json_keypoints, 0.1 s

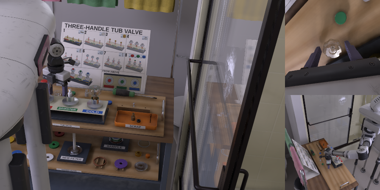R 701 -128 874, -1 1 -100, -53 -85 0, 67. Base. Camera -644 -339 1700, 85 -10 -52, -8 -99 7
{"arm": {"points": [701.4, -128.8, 994.3, 723.5, -91.1, 874.3, 677.8, -165.2, 874.2]}, "base": [0.0, 0.0, 0.000]}

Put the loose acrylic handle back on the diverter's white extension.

{"arm": {"points": [701.3, -128.9, 992.3, 723.5, -91.1, 872.4, 677.8, -165.3, 872.2]}, "base": [-0.1, 0.0, 0.000]}
